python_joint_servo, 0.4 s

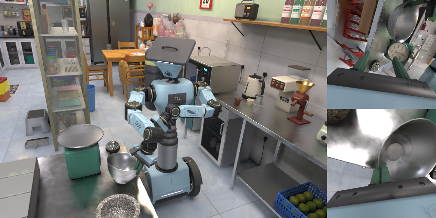R joints 95 29 -93 36 -106 103 -120, 587 -431 83, -12 -33 -94, -81 -52 29, 4. L joints 85 -12 -81 79 -109 48 -75, 388 -314 126, 16 -78 -61, 12 -59 80, 64. Torso joints 134. Camera 1404 -670 780, -84 37 -41, 38 92 4
right.servo_j([1.664, 0.505, -1.628, 0.625, -1.841, 1.790, -2.099])
right.gripper.move(0.004)
left.servo_j([1.480, -0.212, -1.412, 1.379, -1.910, 0.831, -1.302])
left.gripper.move(0.064)
torso.move(0.134)

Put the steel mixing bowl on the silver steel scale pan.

right.servo_j([1.658, 0.502, -1.607, 0.582, -1.804, 1.809, -2.138])
right.gripper.move(0.000)
left.servo_j([1.481, -0.213, -1.411, 1.377, -1.909, 0.831, -1.303])
